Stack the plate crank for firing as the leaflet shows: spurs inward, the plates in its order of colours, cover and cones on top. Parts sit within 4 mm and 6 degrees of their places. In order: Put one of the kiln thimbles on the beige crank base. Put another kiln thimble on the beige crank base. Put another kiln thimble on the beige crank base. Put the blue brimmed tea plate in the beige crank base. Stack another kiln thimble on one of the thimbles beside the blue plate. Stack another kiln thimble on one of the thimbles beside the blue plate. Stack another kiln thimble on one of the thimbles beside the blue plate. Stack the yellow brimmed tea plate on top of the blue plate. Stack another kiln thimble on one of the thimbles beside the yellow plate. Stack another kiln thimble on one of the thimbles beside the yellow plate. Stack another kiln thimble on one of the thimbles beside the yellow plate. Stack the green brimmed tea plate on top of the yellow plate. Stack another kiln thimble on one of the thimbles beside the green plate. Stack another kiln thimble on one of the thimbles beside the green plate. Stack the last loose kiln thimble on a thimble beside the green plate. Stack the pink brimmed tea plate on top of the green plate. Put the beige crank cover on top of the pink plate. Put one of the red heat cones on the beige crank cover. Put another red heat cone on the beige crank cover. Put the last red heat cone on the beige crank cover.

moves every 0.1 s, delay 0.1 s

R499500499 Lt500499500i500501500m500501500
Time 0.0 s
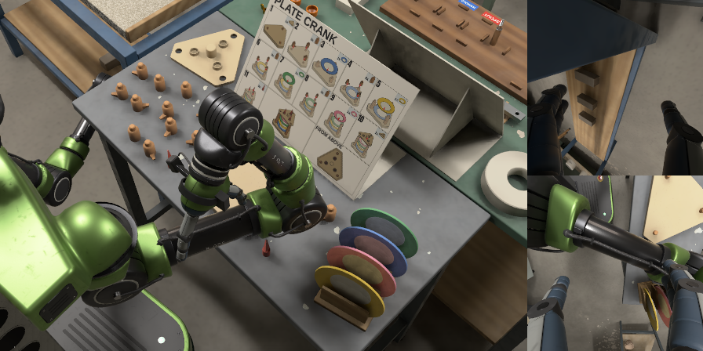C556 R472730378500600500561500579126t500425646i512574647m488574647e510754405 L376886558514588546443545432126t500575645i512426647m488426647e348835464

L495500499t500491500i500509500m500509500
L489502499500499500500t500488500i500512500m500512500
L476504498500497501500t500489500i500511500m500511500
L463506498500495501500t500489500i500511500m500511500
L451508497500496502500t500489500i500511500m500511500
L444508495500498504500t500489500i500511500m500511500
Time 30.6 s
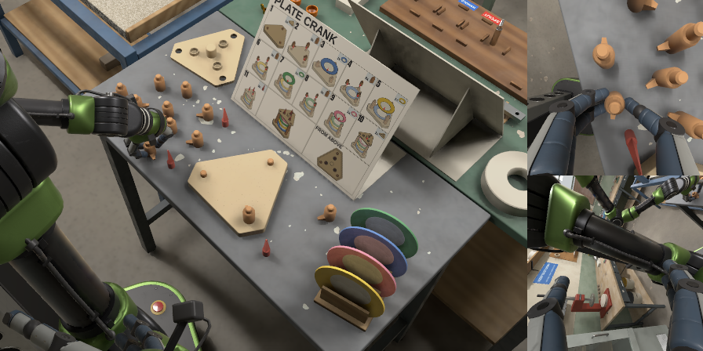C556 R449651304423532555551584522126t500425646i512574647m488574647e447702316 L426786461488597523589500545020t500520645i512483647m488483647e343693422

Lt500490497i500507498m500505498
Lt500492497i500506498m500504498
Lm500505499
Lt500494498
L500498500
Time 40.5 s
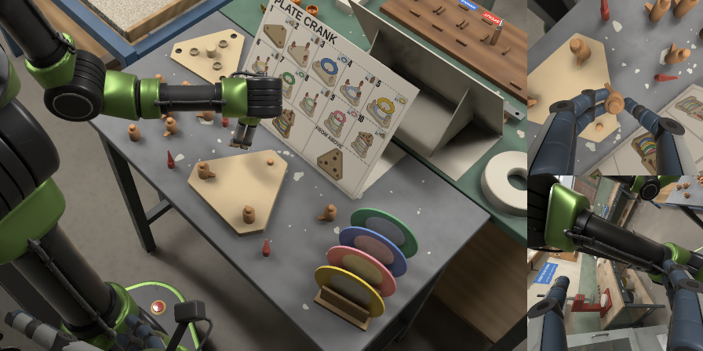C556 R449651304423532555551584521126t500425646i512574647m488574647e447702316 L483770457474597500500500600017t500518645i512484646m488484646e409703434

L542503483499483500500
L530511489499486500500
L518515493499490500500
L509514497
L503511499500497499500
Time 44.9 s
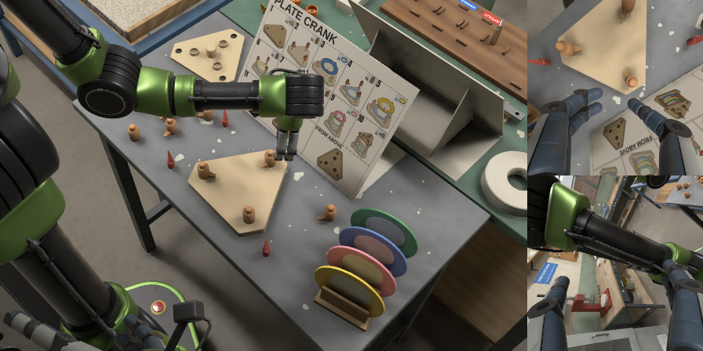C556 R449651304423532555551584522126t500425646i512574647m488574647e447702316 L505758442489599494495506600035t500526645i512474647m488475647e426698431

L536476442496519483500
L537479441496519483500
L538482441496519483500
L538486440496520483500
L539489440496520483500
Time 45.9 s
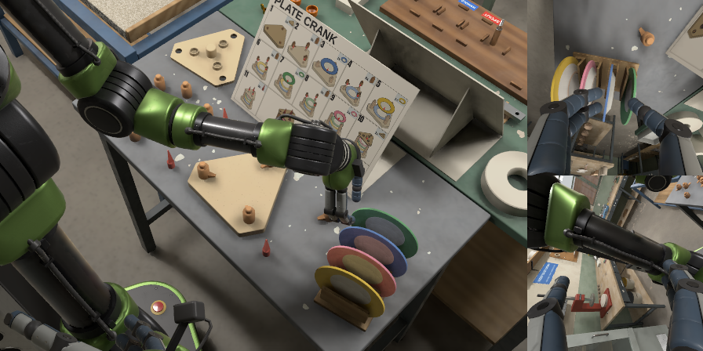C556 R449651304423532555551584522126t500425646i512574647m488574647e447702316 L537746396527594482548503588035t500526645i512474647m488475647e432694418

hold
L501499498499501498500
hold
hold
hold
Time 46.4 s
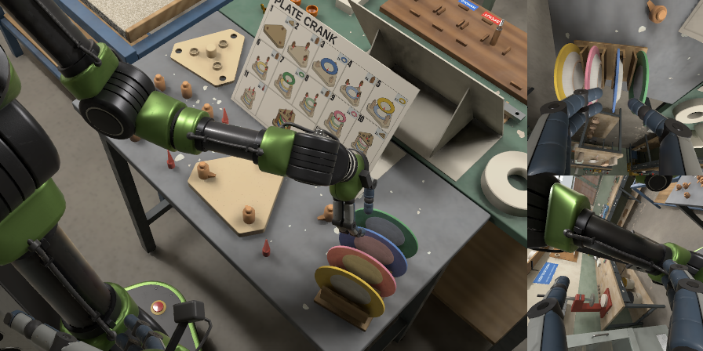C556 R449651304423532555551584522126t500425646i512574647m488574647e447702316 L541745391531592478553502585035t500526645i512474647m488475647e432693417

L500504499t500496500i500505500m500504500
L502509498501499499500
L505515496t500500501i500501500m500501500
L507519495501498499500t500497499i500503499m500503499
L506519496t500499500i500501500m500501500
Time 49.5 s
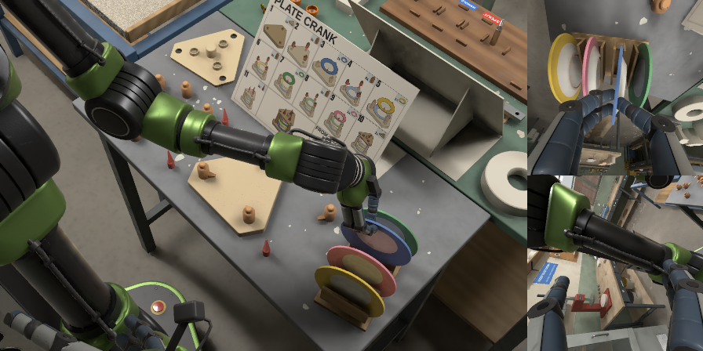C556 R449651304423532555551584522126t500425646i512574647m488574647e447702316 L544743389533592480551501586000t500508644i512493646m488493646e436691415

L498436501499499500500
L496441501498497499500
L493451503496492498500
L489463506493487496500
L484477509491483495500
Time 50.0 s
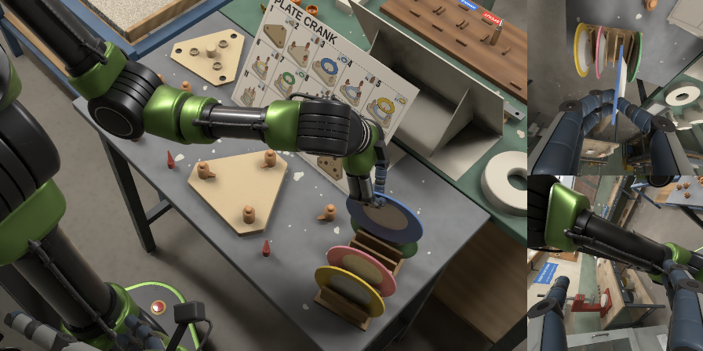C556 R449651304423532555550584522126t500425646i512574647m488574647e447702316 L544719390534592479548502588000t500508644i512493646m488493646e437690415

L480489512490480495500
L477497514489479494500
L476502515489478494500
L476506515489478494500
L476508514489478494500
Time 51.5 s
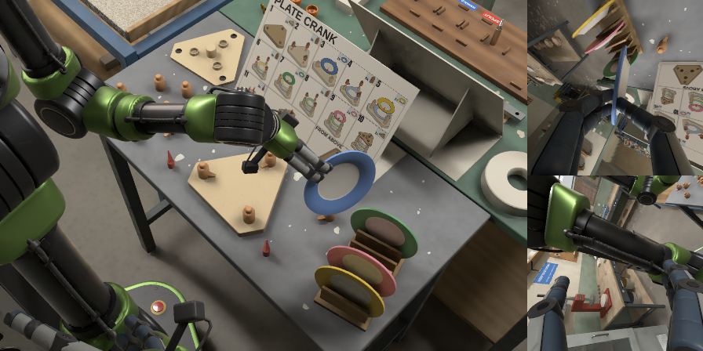C556 R449651304423532555551584522126t500425646i512574647m488574647e447702316 L519722404571570491470541586000t500508643i512493646m488493646e408703425

L475511515489478494500
L475510515489478494500
L475510515489478494500
L475511514489478494500
L475511514489478493500
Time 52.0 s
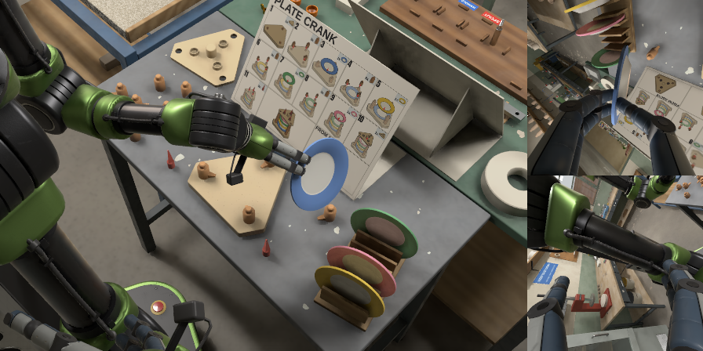C556 R449651304423532555551584522126t500425646i512574647m488574647e447702316 L510727410578563504451556567000t500508643i512493646m488493646e398705428

L475511514489479493500
L475510515489479493500
L475510515489478494500
L474510515489478494500
L474509515489478494500t500475485
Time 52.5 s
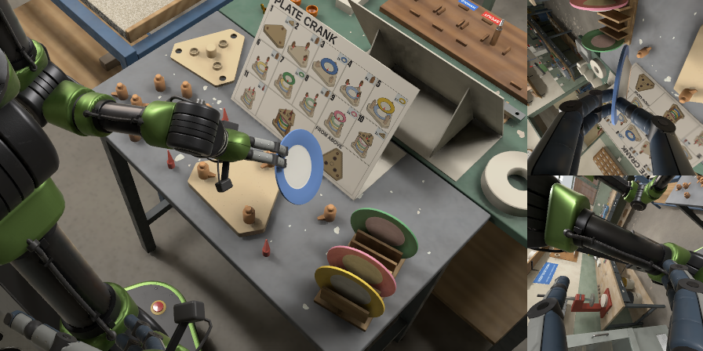C556 R449651304423532555551584522126t500425646i512574647m488574647e447702316 L500731416580557519440570540000t500508643i512493646m488493646e389705432

L474509516489478494500
L474510516489478494500
L474510516489478494500
L474510515489478493500
L474511515489478493500
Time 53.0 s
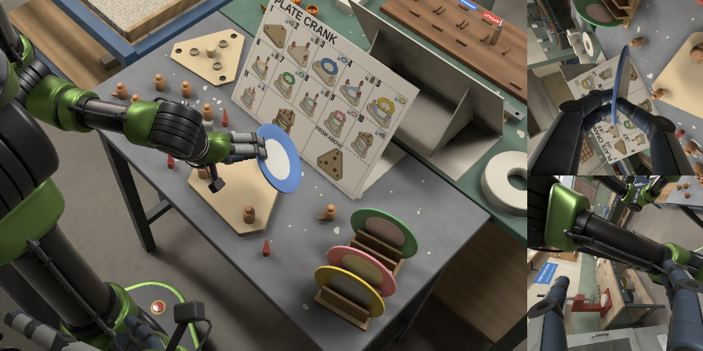C556 R449651304423532555551584522126t500425646i512574647m488574647e447702316 L490735422576555535439579510000t500508643i512493646m488493646e381705436

L474512515489478494500
L475514515489479494500
L477516514489478494500
L480519512490479494500
L484522510491481494500
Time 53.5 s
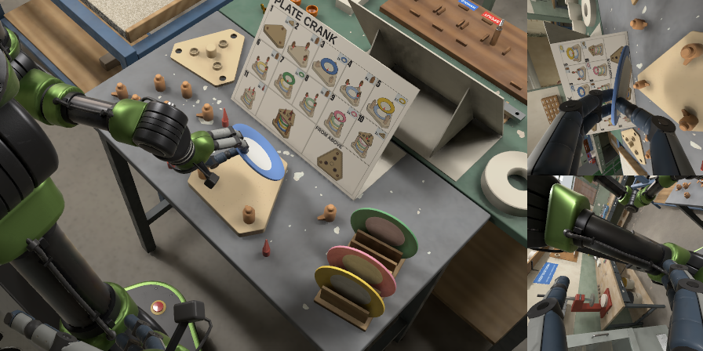C556 R449651304423532555551584522126t500425646i512574647m488574647e447702316 L480741428568555549448583480000t500508643i512493646m488493646e373704439

L488522507493485495500
L492519504495491497500
L495513502497495498500
hold
hold
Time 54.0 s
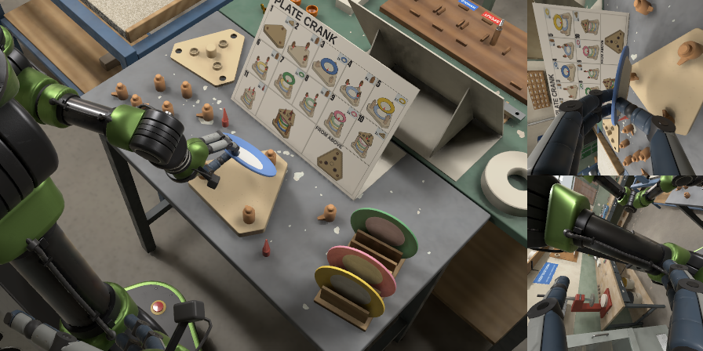C556 R449651304423532555551584522126t500425646i512574647m488574647e447702316 L476749431561556556458583463000t500508643i512493646m488493646e370703441

hold
hold
L498502500t500475486i500525485
L498506499501499501500
L498512498501498501500
L498516498502498501500
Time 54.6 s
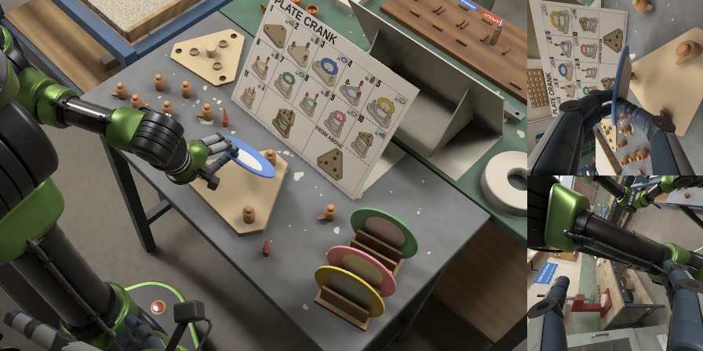C556 R449651304423532555551584522126t500425646i512574647m488574647e447702316 L476751431560556557459583462000t500508644i512493646m488493646e370703441

L498516499502498501500
L499514500
L501511502
L502509503
L502507503
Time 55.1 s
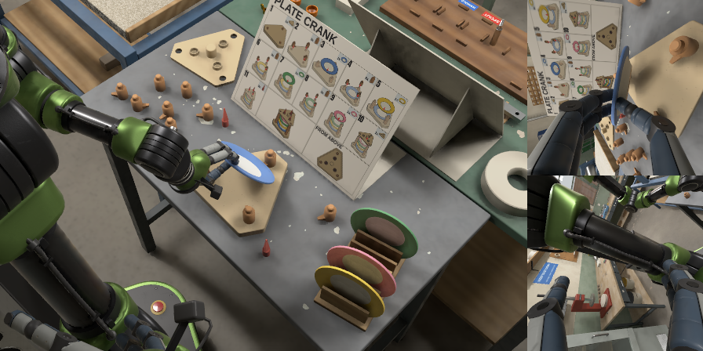C556 R449651304423532555551584522126t500425646i512574647m488574647e447702316 L476757430558556559459583463000t500508644i512493646m488493646e373704440

L501505503
L500502502500500500500
hold
hold
L498501500t500481490i500520489m500519489
Lt500494497i500507497m500507497
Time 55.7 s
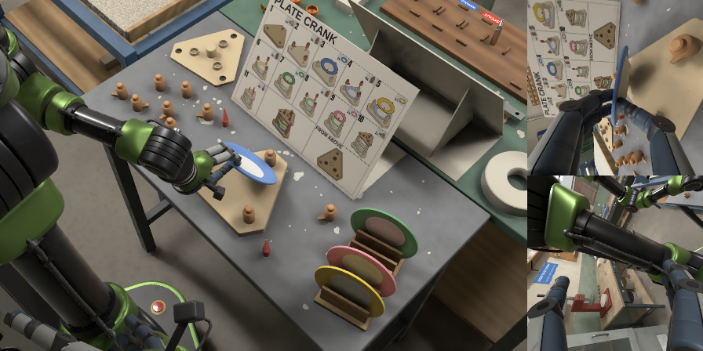C556 R449651304423532555551584522126t500425646i512574647m488574647e447702316 L477759431558556559458583463000t500508644i512493646m488493646e373704439

L498501500t500501500i500499500m500499500
Lt500502500i500498500m500498500
L498499500t500502500i500497500m500497500
L498497500499501499500t500503500i500496500m500496500
L497495500498502499500t500514501i500487500m500487500
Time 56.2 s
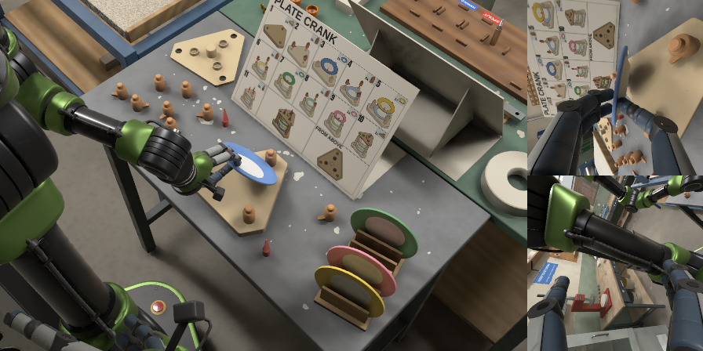C556 R449651304423532555551584522126t500425646i512574647m488574647e447702316 L476759431558556560458583463003t500511644i512491646m488491646e373704439

L497494500498502498500t500516501
L496497499t500515500i500491500
L494503497500501497500t500510500
L492510494501501497500i500498500m500498500
L490516492502500497500t500501500
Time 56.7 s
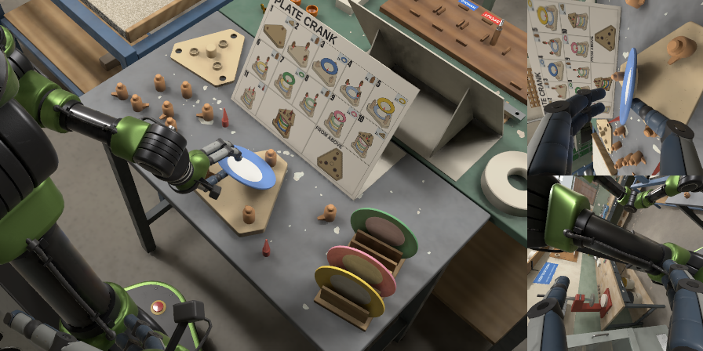C556 R449651304423532555551584522126t500425646i512574647m488574647e447702316 L475758430560556557459583462035t500531645i512478646m488478646e371703441

L489520491502500497500t500498500
L489522492502500497500t500496500
L489523493502500498500t500495500
L490523494t500495500
L492522495501500499500t500495500
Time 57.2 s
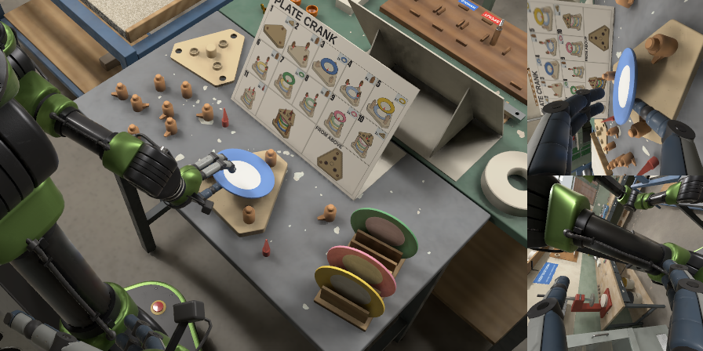C556 R449651304423532555551584522126t500425646i512574647m488574647e447702316 L472766427562551559463586465036t500530645i512477646m488477646e371703443

L494521496t500495500
L495519496
L496517497t500497500
L496514498
L497511499
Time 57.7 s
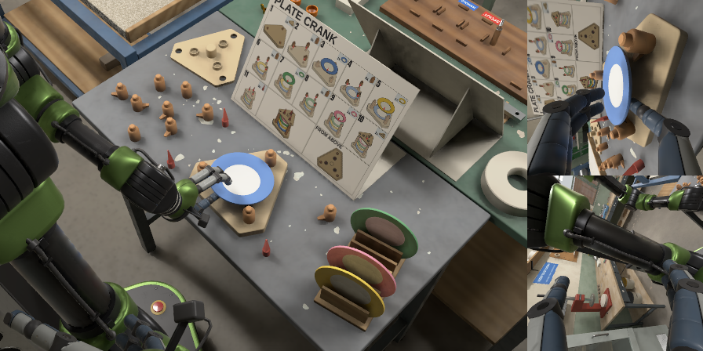C556 R449651304423532555551584522126t500425646i512574647m488574647e447702316 L470774425563550560463587466031t500526646i512477647m488477646e373704443

L498507500
hold
hold
Lt500499499
hold
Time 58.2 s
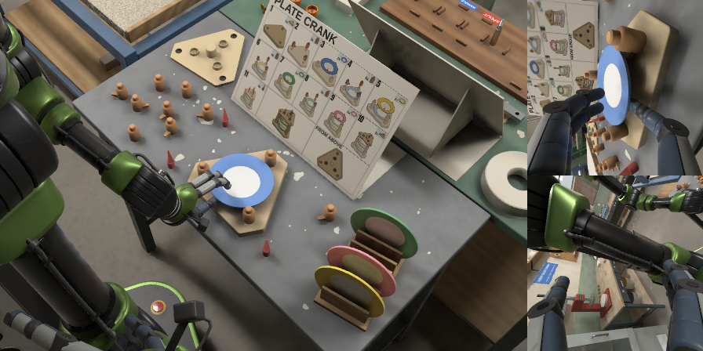C556 R449651304423532555551584522126t500425646i512574647m488574647e447702316 L469778425563550560463587466031t500525646i512477647m488477646e374704442

hold
hold
hold
hold
L499501500499501500500
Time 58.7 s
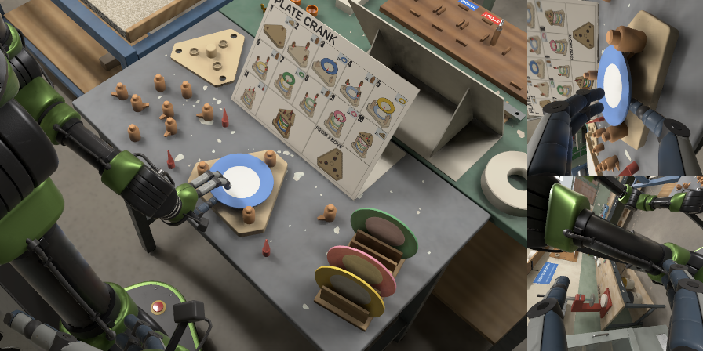C556 R449651304423532555551584522126t500425646i512574647m488574647e447702316 L469778425563550560463586466031t500525645i512477647m488477646e374704442

L499502501499501501500
L500504501497501503500
L500505502495500505500
L501504502491500509500t500500501
L501503502489500512500
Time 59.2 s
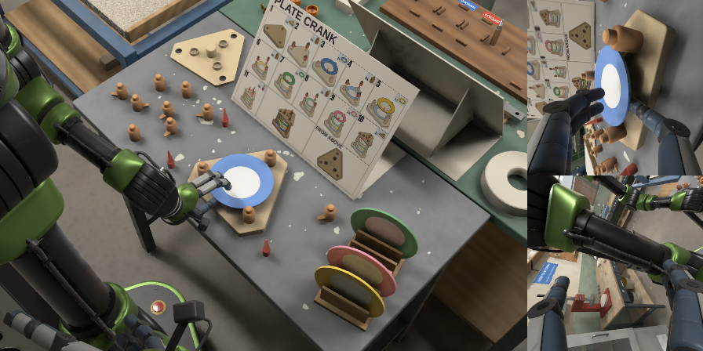C556 R449651304423532555551584522126t500425646i512574647m488574647e447702316 L470779425562553558461584464031t500525645i512477646m488477646e373704442

L502502502486500515500
L501502503485500517500
L502501503484500518500t500501500
L502501503484500518500t500502500
L502501502485500516500t500503500
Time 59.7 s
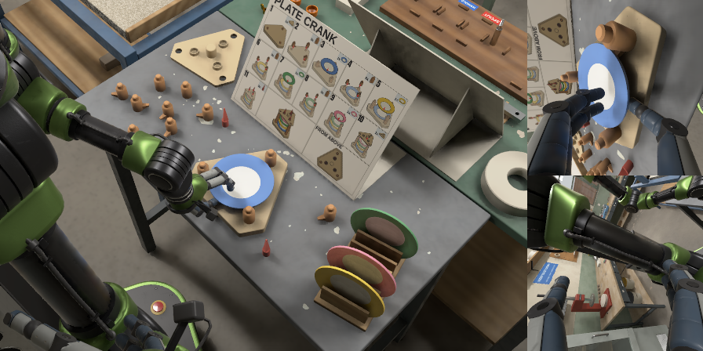C556 R449651304423532555551584522126t500425646i512574647m488574647e447702316 L470781426549574546446567449029t500523646i512477646m488477646e374704438

L500501501486500515500
L498501499489500512500t500504500
L495500497491500510500
L493495495492500509500
L492489494492500509500t500503501
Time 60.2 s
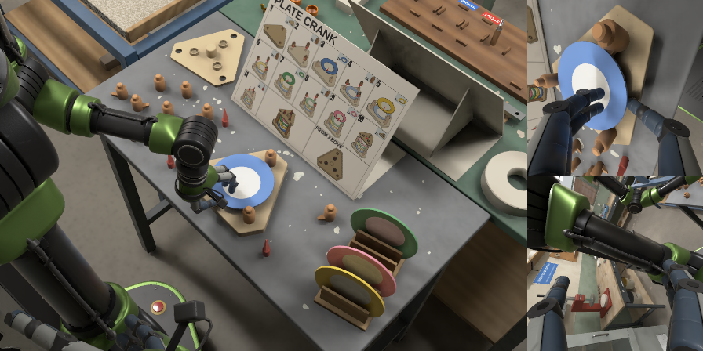C556 R449651304423532555550584522126t500425646i512574647m488574647e447702316 L470781425533589530435545439030t500525645i512477646m488477646e380705434

L493485496493500508500t500500501
L495484497494500507500t500498500
L497488498t500497500
L498493499498500502500
hold
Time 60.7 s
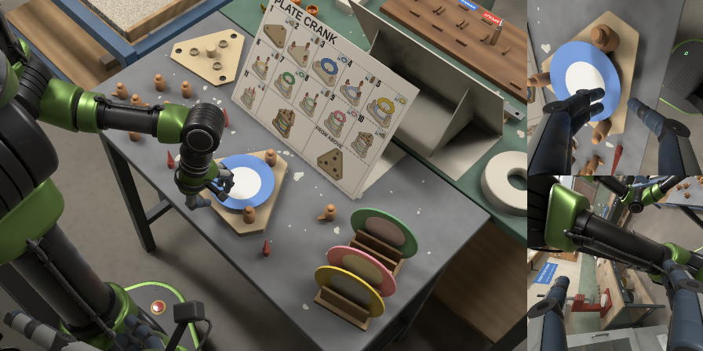C556 R449651304423532555551584522126t500425646i512574647m488574647e447702316 L468777423523595521430532436031t500526646i512477646m488477646e382705433

hold
hold
hold
L491499499t500504500i500496500m500496500
L481499497
L463499494500501500500
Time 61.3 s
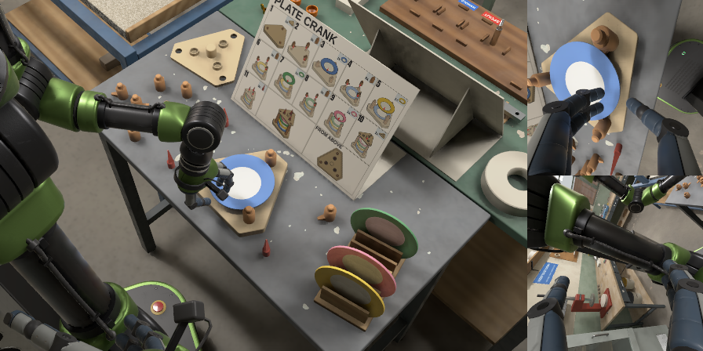C556 R449651304423532555551584522126t500425646i512574647m488574647e447702316 L467776423523595521430531435032t500525646i512476647m488476646e382705433

L447498492501502501500
L435498490502504501500
L428497489503506502500
L427497492503508502500
L428497497503509503500
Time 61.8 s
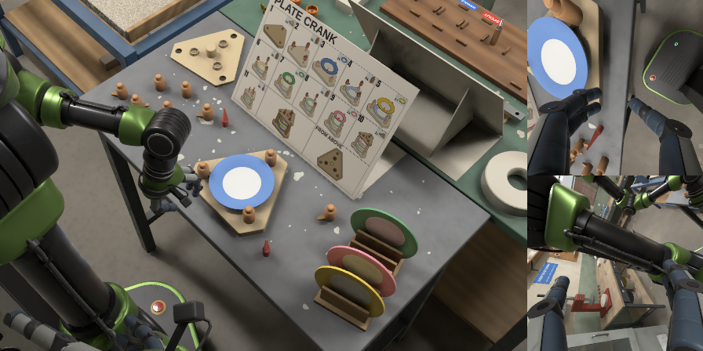C556 R449651304423532555551584522126t500425646i512574647m488574647e447702316 L447775419523595522428531439038t500528646i512473647m488473646e365702439

L436497508504510503500
L445497520505511504500
L461496536506512505500
L476495548506514505500
L492495559507516506500
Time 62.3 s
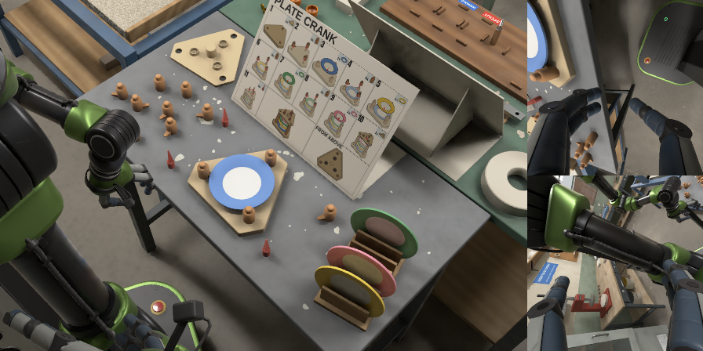C556 R449651304423532555551584522126t500425646i512574647m488574647e447702316 L423774422522594525418531452038t500528646i512473647m488473646e348695450

L503496564509519506500
L512496566510520507500
L518496566511522508500
L521496564512522508500
L522497561512522508500
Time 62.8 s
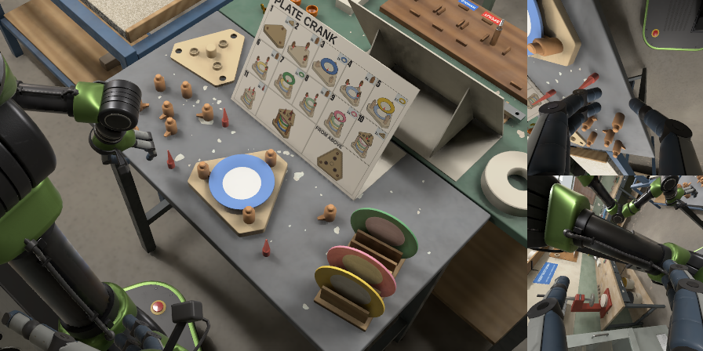C556 R449651304423532555551584522126t500425646i512574647m488574647e447702316 L423772447521593529407528478038t500528646i512473647m488473646e345695430

L521498558512522508500
L522498555512523508500
L521498552512523508500
L520498549512523508500
L517500542511522508500
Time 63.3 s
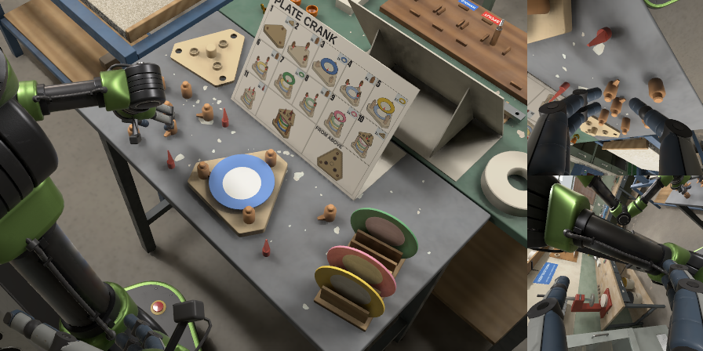C556 R449651304423532555551584521126t500425646i512574647m488574647e447702316 L432772470521591536402518512038t500528646i512473647m488473646e357699423

L514502532510520507500
L508505515510519506500
L502507500509518505500
L497507490508515504500
L496506487506511503500
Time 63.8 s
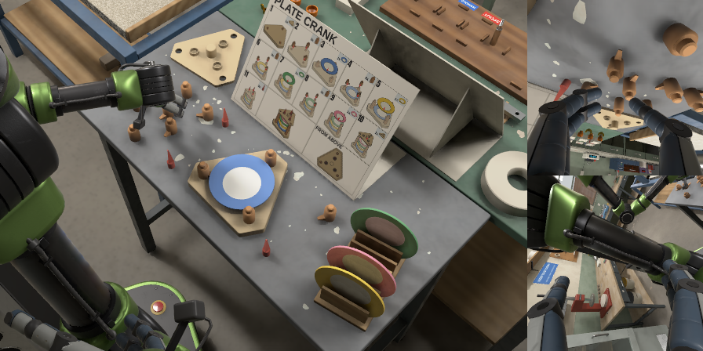C556 R449651304423532555551584521126t500425646i512574647m488574647e447702316 L436773481523588541409505540038t500528646i512473647m488473646e361701423

L496503490504507502500
hold
hold
hold
hold
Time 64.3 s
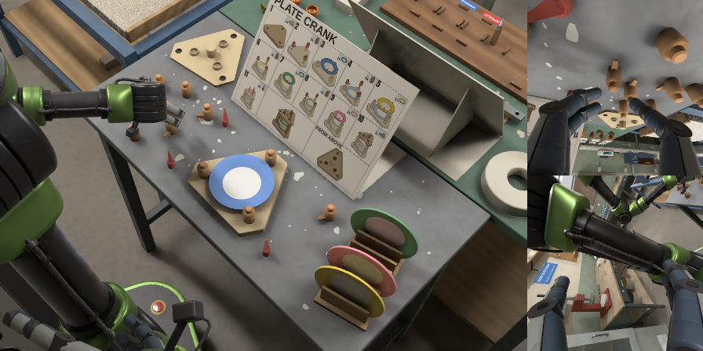C556 R449651304423532555551584522126t500425646i512574647m488574647e447702316 L435774477525586544413500550038t500528646i512473647m488473646e357700425

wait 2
L500506501499500500500
L501512501
L502521501
L502527501
L500527500
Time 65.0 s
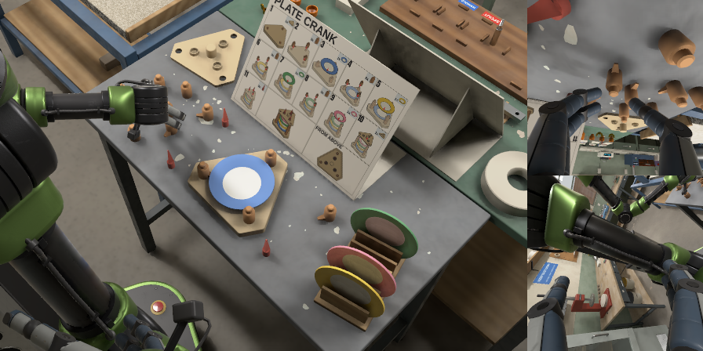C556 R449651304423532555551584522126t500425646i512574647m488574647e447702316 L436777477525587543413500550038t500528646i512473647m488473646e359700425

L500522500
L499513500
hold
hold
hold
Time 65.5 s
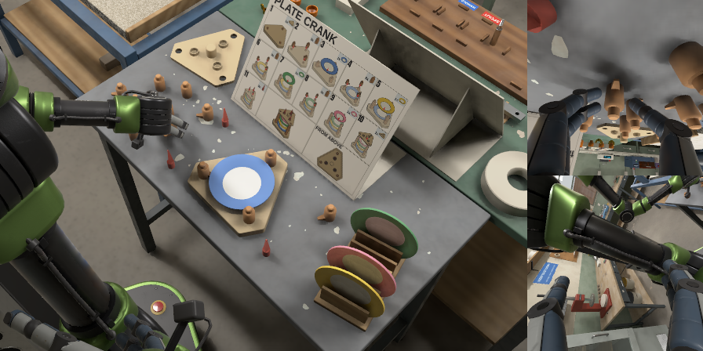C556 R449651304423532555551584521126t500425646i512574647m488574647e447702316 L436785478525587543413500550038t500528646i512473647m488473646e362701426

L499500500
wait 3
L500500500
hold
hold
L499500500t500494500i500505500m500505500
hold
Lt500494500i500505500m500505500
Lt500494500i500505500m500505500
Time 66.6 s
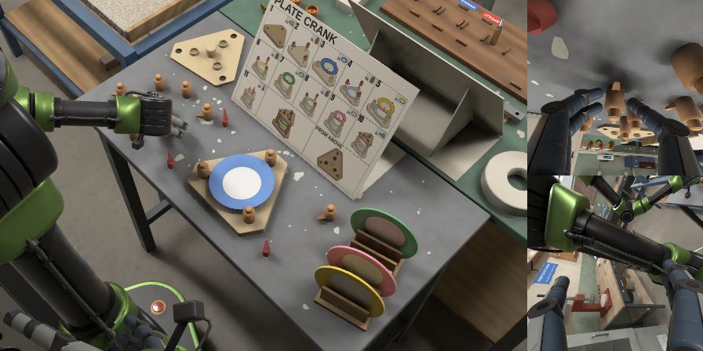C556 R449651304423532555551584522126t500425646i512574647m488574647e447702316 L436786477525587543413500550031t500524646i512476647m488476646e362701426

Lt500494500i500505500m500505500
Lt500494500i500505500m500505500
Lt500499500i500501500m500505500
Lt500498499i500501500m500501500
Lt500493498i500504499m500503499
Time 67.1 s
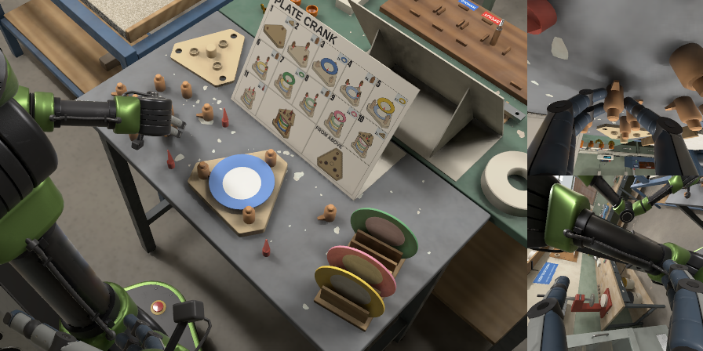C556 R449651304423532555551584522126t500425646i512574647m488574647e447702316 L436786477525587543413500550020t500519646i512481647m488482647e362701426

Lt500489496i500508498m500505498
Lt500489496i500508497m500507497
Li500509497m500508497
hold
hold
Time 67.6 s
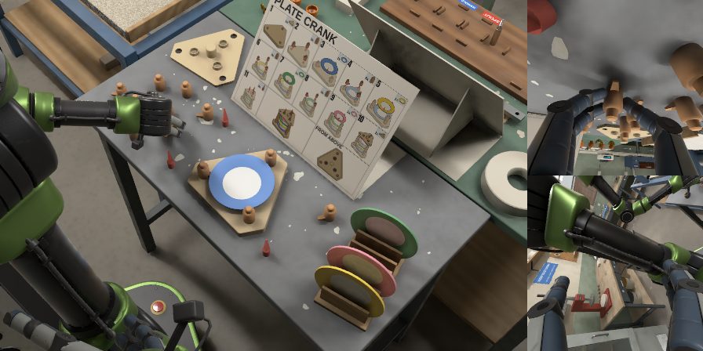C556 R449651304423532555551584522126t500425646i512574647m488574647e447702316 L436786477525587543413500550018t500517645i512481647m488482646e362701426

hold
L499497500
L500492500
L502484499500501500500
L508477496500503500500
L518471491500504499500
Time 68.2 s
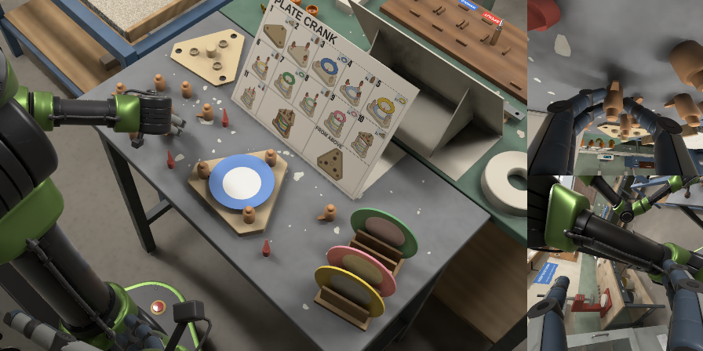C556 R449651304423532555551584522126t500425646i512574647m488574647e447702316 L437784477525587543413500550018t500517645i512481647m488482646e361701426

L530469485500505500500
L543469479500507500500
L553472475500508500500
L560474472500509500500
L563477471500509500500
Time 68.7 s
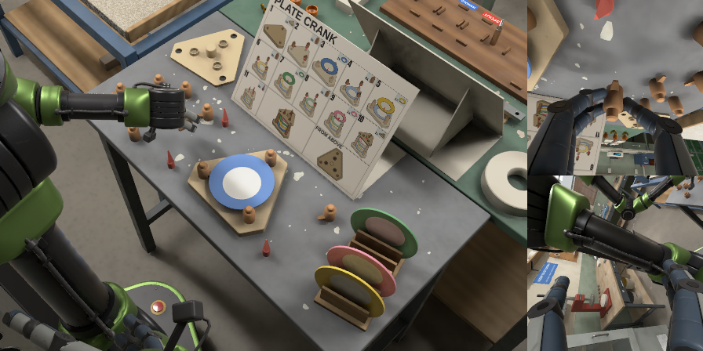C556 R449651304423532555551584522126t500425646i512574647m488574647e447702316 L450772471528587541417500556018t500517645i512481647m488482646e365703431

L564478470500509500500
L564479470500508499500
L564481469499508500500
L562485471499508500500
L558490473499508500500
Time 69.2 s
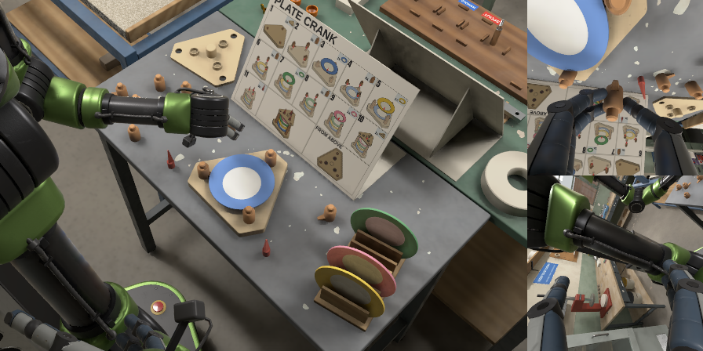C556 R449651304423532555551584522126t500425646i512574647m488574647e447702316 L476763460532587538425499566018t500517645i512481647m488482646e386705433

L548498478500507500500
L536507483500506499500t500490496i500510496m500508497
L522512489t500489496m500509497
L511513494
L504510498i500510497
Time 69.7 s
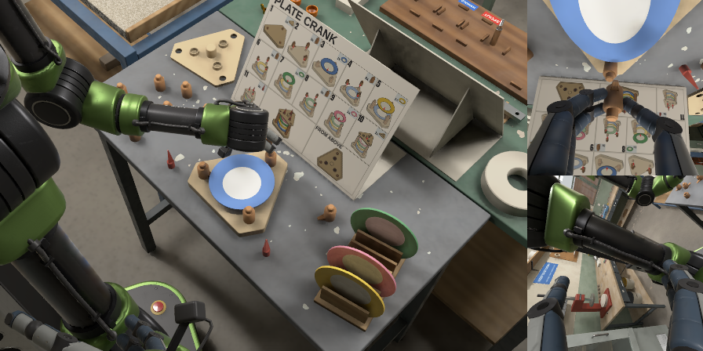C556 R450651304423532555551584522126t500425646i512574647m488574647e447702316 L495763452536587535431499572018t500517645i512481646m488483646e402704431

L501506500499501500500
hold
hold
hold
hold
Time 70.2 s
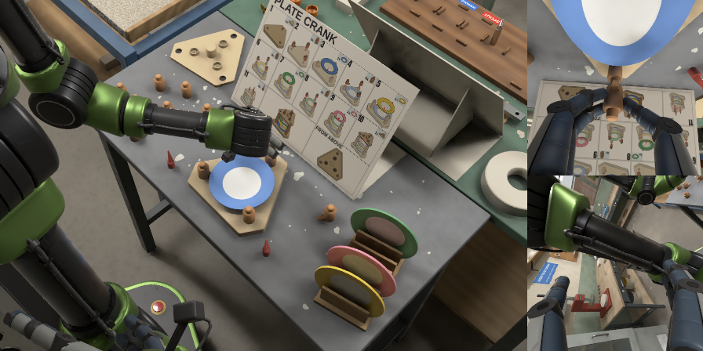C556 R449651304423532555551584522126t500425646i512574647m488574647e447702316 L497766451536587534432500573018t500517645i512481647m488483646e404704431

L499501501500499499500
L499504501499499499500
L499507501499498499500
L499510501498498500500
L499511501
L499511501
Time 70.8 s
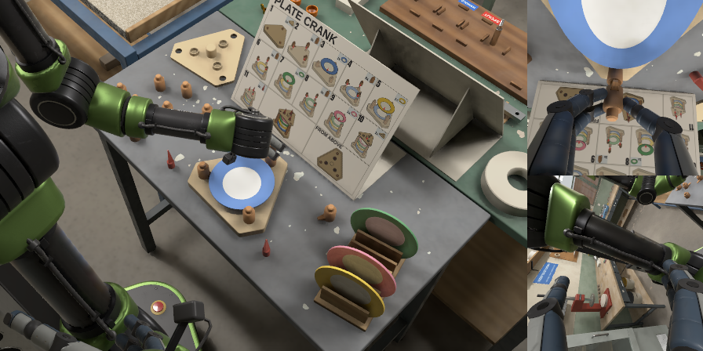C556 R449651304423532555551584522126t500425646i512574647m488574647e447702316 L497769451536587534430501572018t500517645i512481647m488483646e405704431

L499509501
L499507500
L499504500
hold
hold
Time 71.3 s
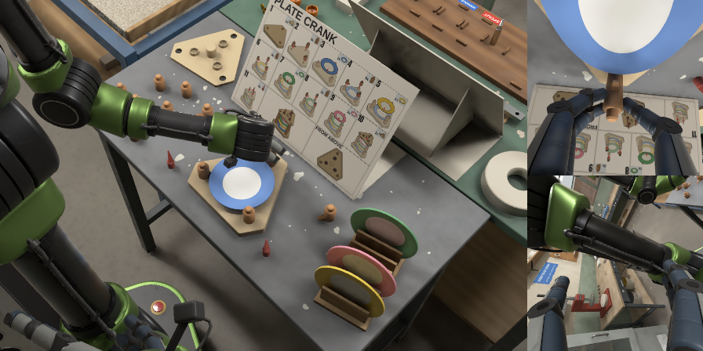C556 R449651304423532555551584522126t500425646i512574647m488574647e447702316 L497772451536587533430502571018t500517645i512481647m488483646e406704430

hold
L499502501t500495499i500505499m500505499
Lt500501500i500501500m500501500
Lt500501500i500498500m500498500
Lt500502500i500497500m500497500
L498498501t500503500i500496500m500496500
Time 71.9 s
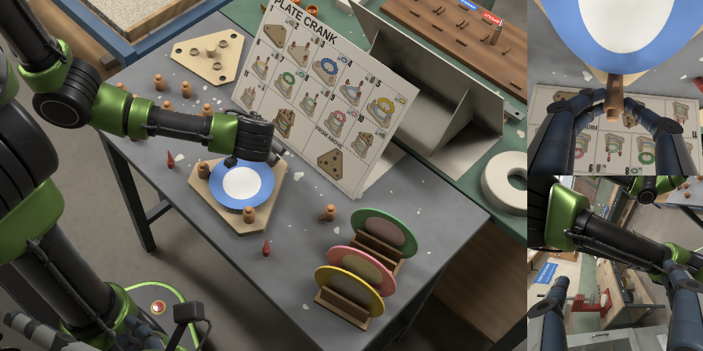C556 R449651304423532555551584522126t500425646i512574647m488574647e447702316 L497772451536587533430502571020t500519646i512481647m488482647e406704430

L499492501t500508500i500493500m500493500
L499485501i500496500m500495500
L499480500
L498476500
L498476500
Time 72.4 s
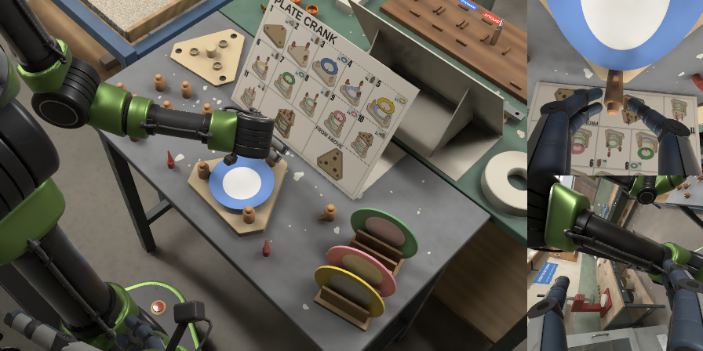C556 R449651304423532555551584522126t500425646i512574647m488574647e447702316 L497769451536587533430502571035t500526646i512474647m488475647e405704431

L499479501
L499485501
L499491501
hold
hold
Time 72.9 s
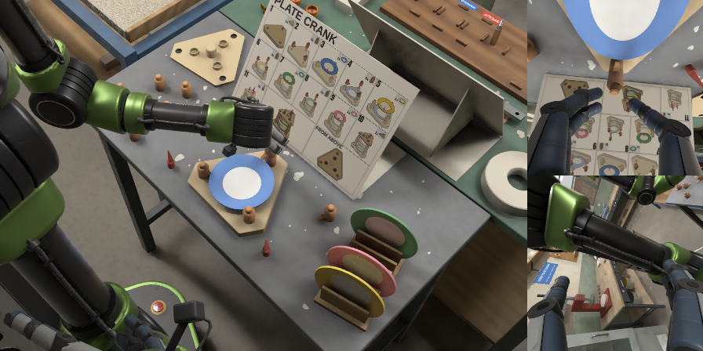C556 R449651304423532555551584522126t500425646i512574647m488574647e447702316 L497761451536587533430502571035t500527646i512474647m488475647e404704431

hold
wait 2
L496495505t500501500i500499500m500498500
L492490512498499501500
L484482524496499503500
L476477534494498506500i500499500
